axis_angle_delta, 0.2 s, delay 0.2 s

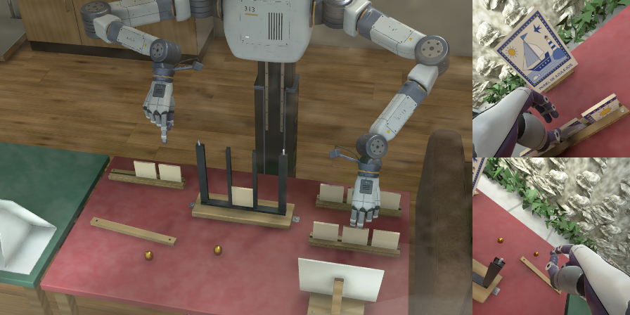R 502 -228 317, 0 0 -100, 100 0 0, 0, tips 33 78 95, 29 110 121, 5 41 64, -10 37 59, -22 37 54. L 582 358 118, 0 0 -100, -100 0 0, 16, tips 15 -31 124, 24 -62 125, 6 -62 125, -10 -40 66, -22 -39 60. Base. Camera 1880 337 1419, -74 -19 -64, -22 97 -4

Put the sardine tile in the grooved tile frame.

right position: 0.0 0.0 0.0; rotation: -0.62 -0.34 0.71 0.1; thumb: 0.1 -0.1 0.1; index: 0.0 0.0 0.0; middle: 0.0 0.0 0.0; ring: 0.0 0.0 0.0; little: 0.0 0.0 0.0
left position: 0.0 -0.1 -3.6; rotation: 0.06 0.31 -0.95 0.5; gripper: 0.7; thumb: 0.0 -0.5 0.0; index: 0.0 0.4 0.0; middle: 0.0 0.4 0.0; ring: 0.0 0.0 0.0; little: 0.0 0.0 0.0
